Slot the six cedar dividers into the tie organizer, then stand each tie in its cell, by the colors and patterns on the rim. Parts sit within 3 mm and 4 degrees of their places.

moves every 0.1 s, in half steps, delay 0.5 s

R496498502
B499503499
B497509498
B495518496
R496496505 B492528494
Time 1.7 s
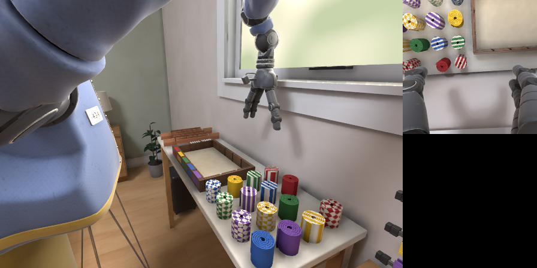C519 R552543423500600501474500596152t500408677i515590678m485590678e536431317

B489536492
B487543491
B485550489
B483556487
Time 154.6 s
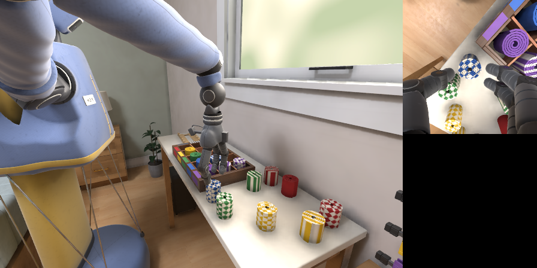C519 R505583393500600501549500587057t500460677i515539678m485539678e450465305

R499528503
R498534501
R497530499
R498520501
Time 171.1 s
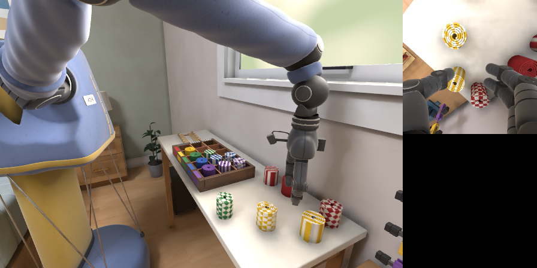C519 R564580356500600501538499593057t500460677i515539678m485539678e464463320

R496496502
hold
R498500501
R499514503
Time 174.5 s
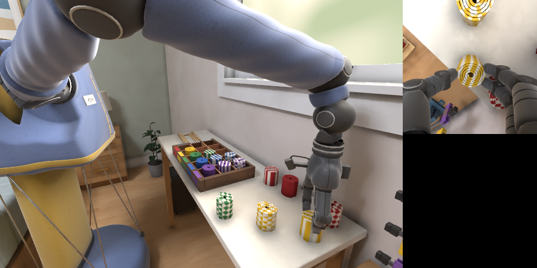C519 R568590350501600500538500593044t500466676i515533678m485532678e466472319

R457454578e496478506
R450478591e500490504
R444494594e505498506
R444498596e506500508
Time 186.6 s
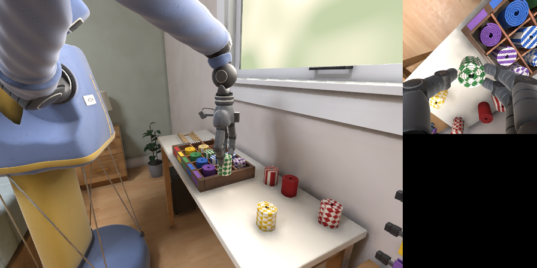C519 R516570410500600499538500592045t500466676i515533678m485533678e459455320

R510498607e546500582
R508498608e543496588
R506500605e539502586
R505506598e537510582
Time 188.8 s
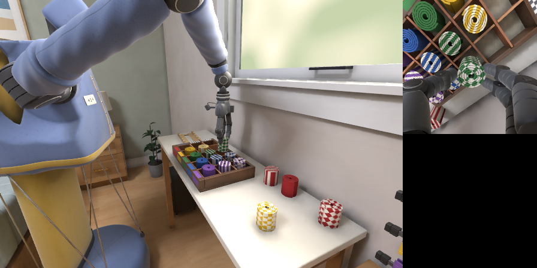C519 R521575465500600500538500592045t500466676i515533678m485533678e486454368

R498544501e511524508
R496530502e508520503
R496518502
hold
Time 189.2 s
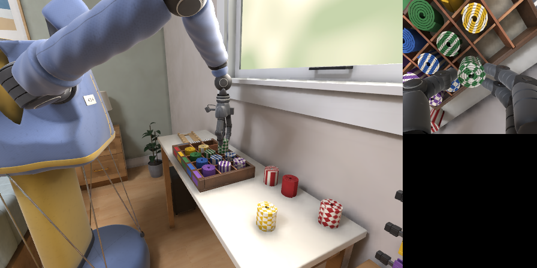C519 R521583465500600500538500592045t500466676i515533678m485533678e488457369

R498500501
hold
hold
Rt500509498i500493498m500493498
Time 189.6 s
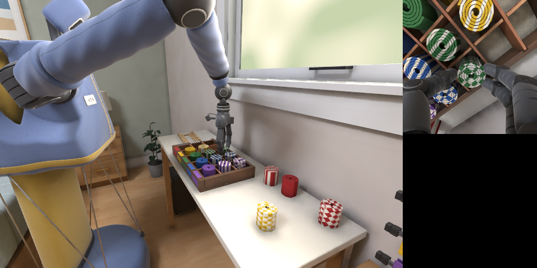C519 R521589465500600500538500592045t500466676i515533678m485533678e490461370

Rt500503499i500497499m500498499
Rt500499500i500501500m500501500
Rt500498500i500502500m500502500
Rt500497500i500503500m500503500
Rt500496500i500504500m500504500
Rt500496500i500504500m500504500
hold
R496494502
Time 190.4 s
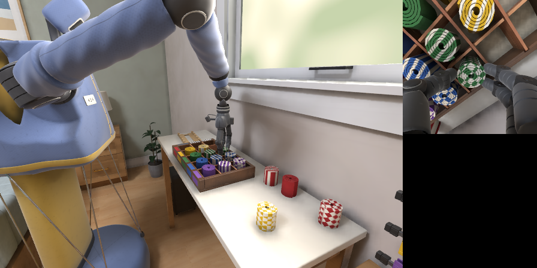C519 R521589465500600500538500592048t500464677i515534678m485534678e490461370

R496480502
R502464499
R515454481499494498500
R532452461499490498500
R547468442499488498500e481482463
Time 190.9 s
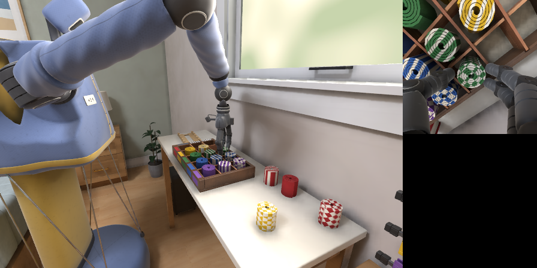C519 R521589465500600500538500592057t500460676i515539678m485539678e490461370

R558488430501484497500e484494459
R565494424501482497500e484502456
R564496423499482498500e486506460
R564498423498482496500e487508462
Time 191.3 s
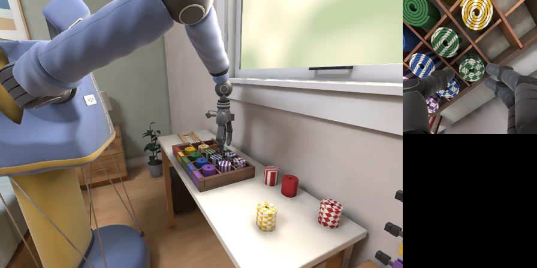C519 R525580461501600500534499594057t500460676i515539678m485539678e487457366

R563498425500482496500e488506468
R564496423500484496500e489506470
R563496425500484496500e492506475
R558498430500484496500e494508480
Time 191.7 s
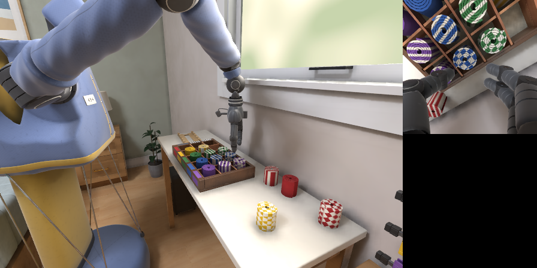C519 R537579446502600501524498597057t500460676i515539678m485539678e483456356

R553502437498484496500e498524479
R539510453499488498500e505542479
R522514473499494498500e506536486
R508508489
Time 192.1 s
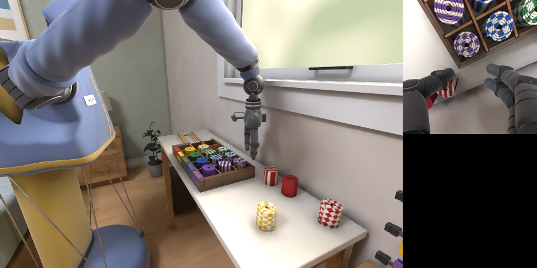C519 R552579429504600502510498599057t500460676i515539678m485539678e480456349

R500498500
hold
hold
hold
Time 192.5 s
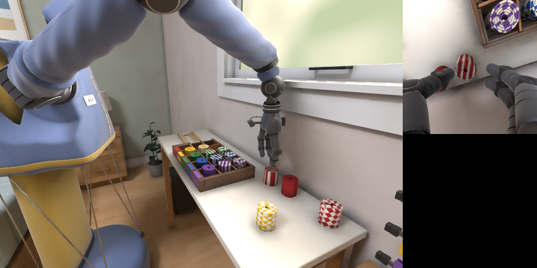C519 R563582415505600503499497600057t500460676i515539678m485539678e480462345

hold
R498514501
R496530502
R498534501
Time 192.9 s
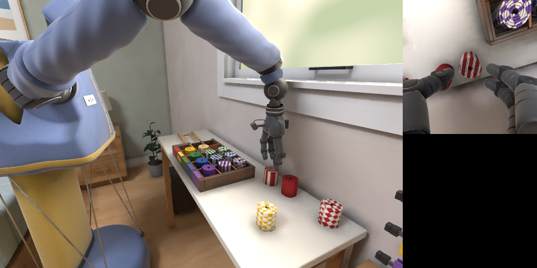C519 R563582415506600502500498600057t500460676i515539678m485539678e480462345

R498530501
R496520502
R496508502
hold
R498498501
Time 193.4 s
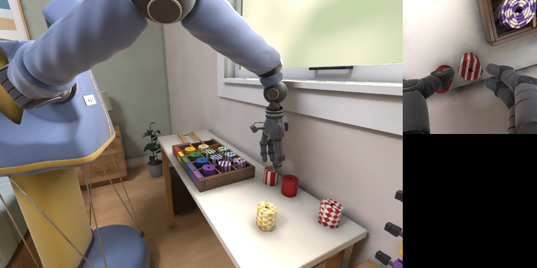C519 R563587415505600502500498600057t500460676i515539678m485539678e481465345

hold
hold
Rt500504500i500496500m500496500
Rt500505500i500495500
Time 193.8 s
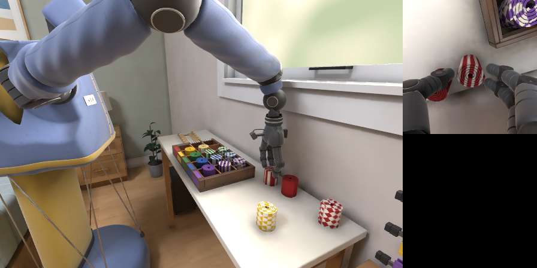C519 R563591415506600502500498600057t500460676i515539678m485539678e482467345

Rt500505500i500495500m500495500
Rt500505500i500495500m500496500
Rt500501500i500495500m500496500
Rt500499500i500501500m500496500
Rt500504499i500497499m500498500
Rt500510498i500494499m500496499
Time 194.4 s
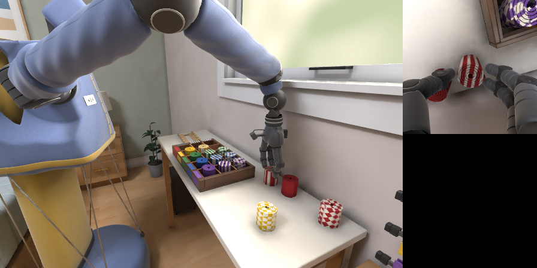C519 R563591415506600502500498600049t500464677i515535678m485535678e482467345

R496494502t500514497i500491498m500493498
R496480502
R498458501t500512497i500490498m500491498e495480503
R499430503e490466503
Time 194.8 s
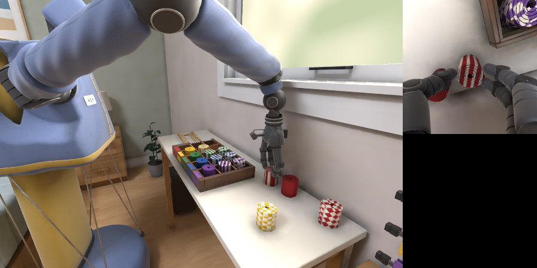C519 R563591415506600502500498600048t500464677i515534678m485533678e482467345

R493412508e488462504
R472420528500502500500e489464505
R449440551500504500500e493472508
R436464569498506501500e500484513
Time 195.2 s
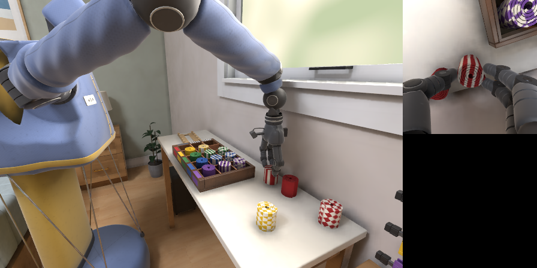C519 R563585415506600502500498600045t500466676i515533678m485533678e481465344

R427486578498508501500e507494519
R425498581501508502500e511500521
R424498579501508502500e512500523
R423498578501508502500e513498529
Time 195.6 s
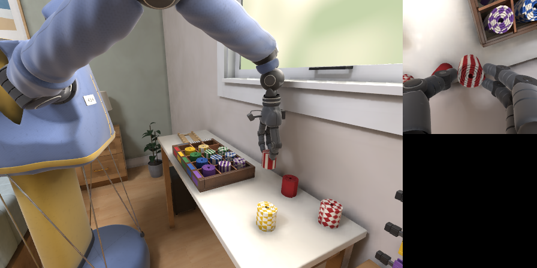C519 R557571421506600502501498600045t500466676i515533678m485533678e477456344

R424498579501508502500
R424498579501508502500
R424498579501506502500
R425498577500506500500e517496545
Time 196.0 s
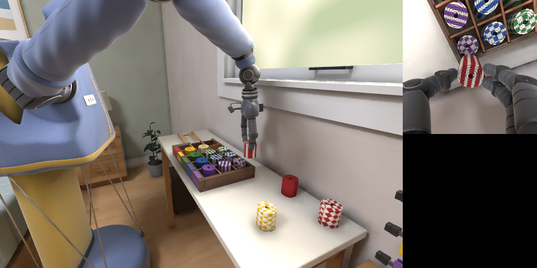C519 R539570440506600501508498600045t500466676i515533678m485533678e479454349

R425498577500508500500e517492550
R424496579501508502500e517498552
R424498579501508502500e518500556
R426498578501508502500e518500561
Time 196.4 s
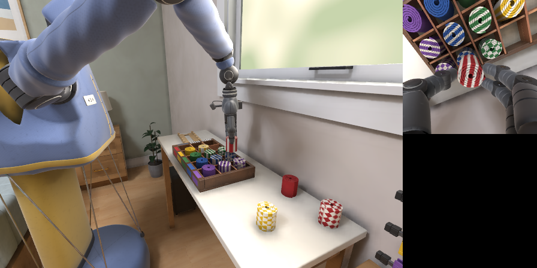C519 R523570457506600501514498599045t500466676i515533678m485533678e482453357

R426498578501506502500e518500565
R428504575500506500500e517504568
R435510567500506500500e516510562
R456520545501504502500e514518540
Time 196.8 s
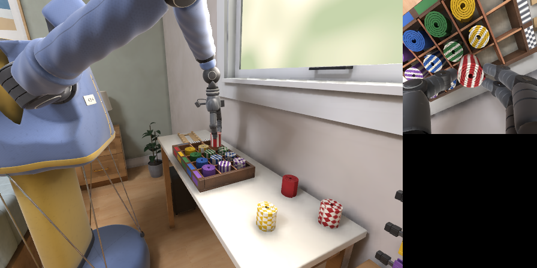C519 R506570475506600501520498598045t500466676i515533678m485533678e486451371

R477526521e512522519
R492518506
hold
R498498501
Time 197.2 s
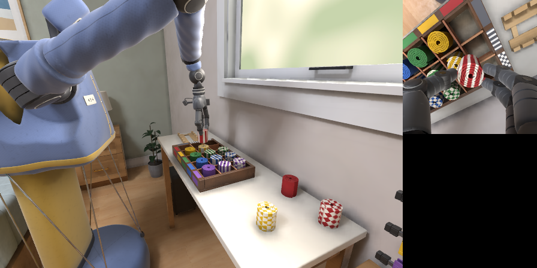C519 R493571489507600500524498597045t500466676i515533678m485533678e489450387

hold
hold
hold
R497524504500502500500
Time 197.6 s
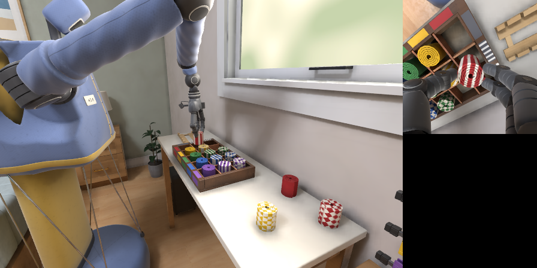C519 R491575491506600501525498597045t500466676i515533678m485533678e491453390

R497548504
R499554503
R499544503e512530505
R496532502e508520503
R496518502
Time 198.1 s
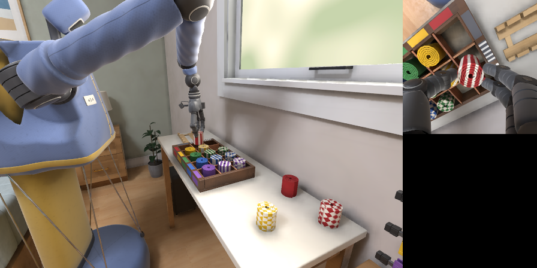C519 R490579492505600501526498597045t500466676i515533678m485533678e491454390

R496506502
hold
hold
hold
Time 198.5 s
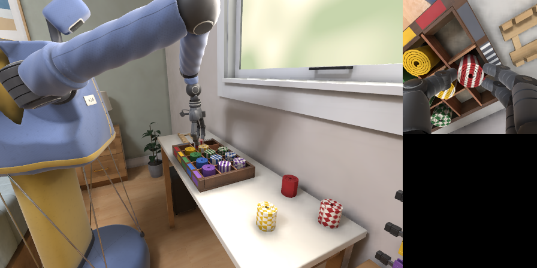C519 R491589492505600501526498597045t500466676i515533678m485533678e494461392

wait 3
R497500504
hold
hold
Rt500509498i500493499m500493499
Rt500503500i500497500m500498500
Rt500499500i500501500m500501500
Rt500498500i500502500m500502500
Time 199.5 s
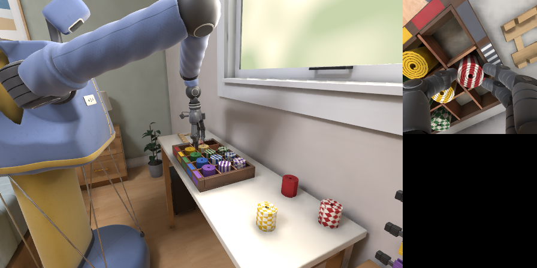C519 R490589492506600501526498597044t500466676i515533678m485533678e494462392

Rt500497500i500504500m500504500
Rt500496500i500505500m500505500
R498498501t500496500
hold
R498494501
R498480501
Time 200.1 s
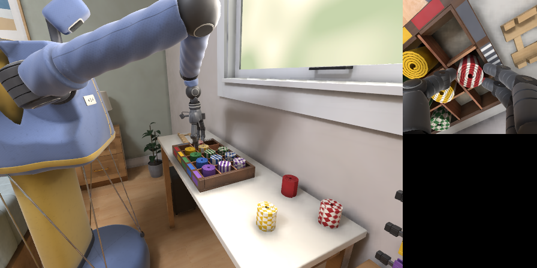C519 R490589492506600501526498597049t500464677i515535678m485534678e494462393

R499464498
R508454476
R520454447e482474433
R529470420e479484410
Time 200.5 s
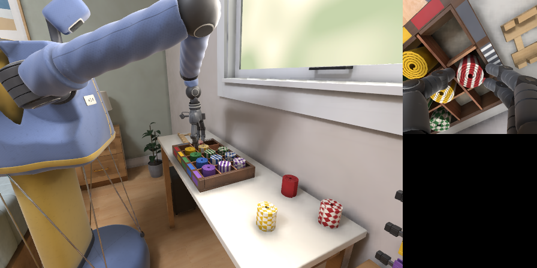C519 R490589492506600501526498597057t500460677i515539678m485539678e494462392

R533488407e479500401
R536496403499500503500e477508402
R538498404e474508405
R538498404e471510407
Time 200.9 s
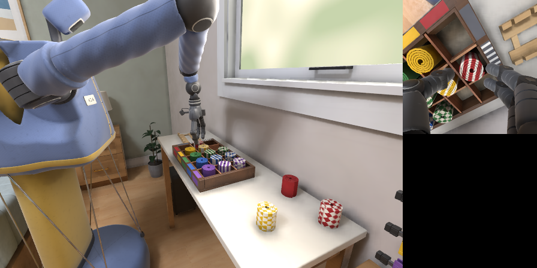C519 R493580486506600501526498597057t500460677i515539678m485539678e491457384

R536496403e468510411
R536498403498500501500e465510414
R537498405e465514419
R536498403e463514423
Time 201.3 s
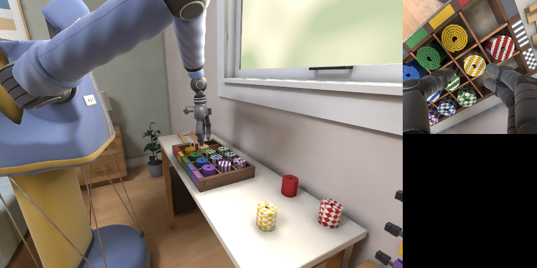C519 R500579467505600501526497597057t500460677i515539678m485539678e486457363

R534496404498500501500e462510430
R536498403e461512432
R538496404e462516434
R536498403e462516439
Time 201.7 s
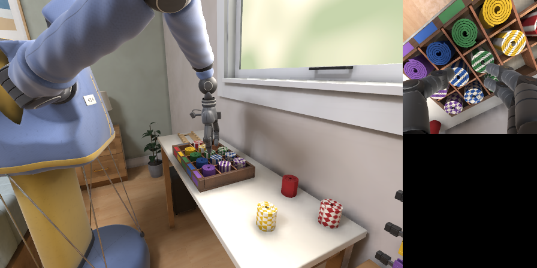C519 R509579445504600501525498597057t500460677i515539678m485539678e478459343

R536498403498500501500e463514445
R537498405e466518450
R537496405e466514455
R536496403e466510459
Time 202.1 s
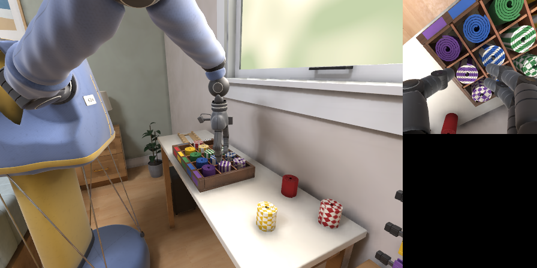C519 R517579423503600501525498597057t500460677i515539678m485539678e469461327

R536496403498502501500
R536498403
R537498405e477512473
R536500408e484508481
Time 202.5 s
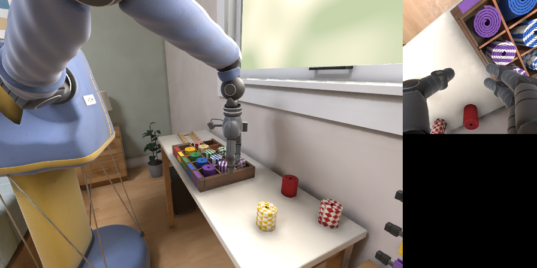C519 R527580398502600501525498597057t500460677i515539678m485539678e460464316

R532500418497500499500
R521508440
R511514465
R504508487
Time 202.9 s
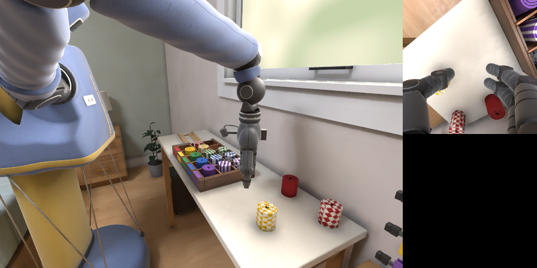C519 R534580378501600501526499597057t500460677i515539678m485539678e453466308

hold
R497496504
R499496503500500500500
hold
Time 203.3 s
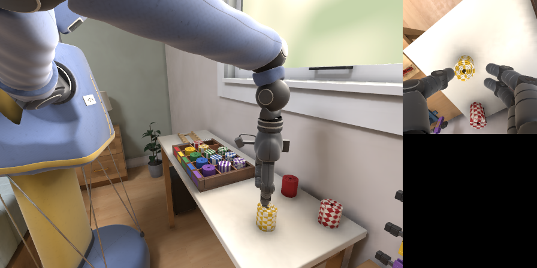C519 R540582361501600501526499597057t500460677i515539678m485539678e451469305

hold
R496512502
R497528499498498501500
R497534499
